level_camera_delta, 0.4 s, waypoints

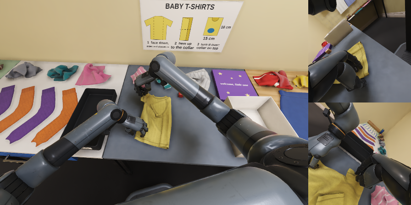R -56 530 466, 0 100 0, -100 0 5, 0, tips 17 42 121, 24 57 124, 6 55 124, -13 51 121. L -89 646 290, 1 100 -1, -100 1 6, 32, tips 17 -23 123, 26 -71 124, 6 -72 124, -15 -71 121. Base. Head -14 53. Camera 663, 0 79 61, 100 0 0

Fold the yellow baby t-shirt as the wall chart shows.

R500500501t504526487i499482493m500491496r500500500 L499503500500500501493t500499500i500500501m500500501r500503500 B500500500
